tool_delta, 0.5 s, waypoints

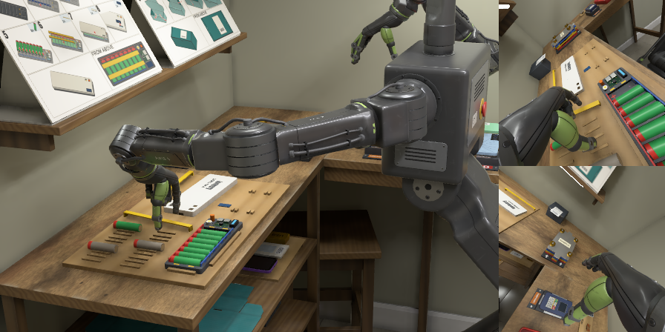R 330 454 2021, 0 100 0, -90 0 43, 96, tips 15 -12 123, 21 106 124, 4 106 125, -13 107 122, -28 104 102. L -199 666 1498, 1 100 -1, -33 -1 -94, 48, tips 15 -4 124, 15 -90 125, 7 -43 74, -10 -40 66, -21 -39 60. Base. Camera 721, -1 35 94, 100 3 0

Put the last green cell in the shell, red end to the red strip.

R500500500 L443502500502500397501t500500500i500500500m500500500r500500499l500500500
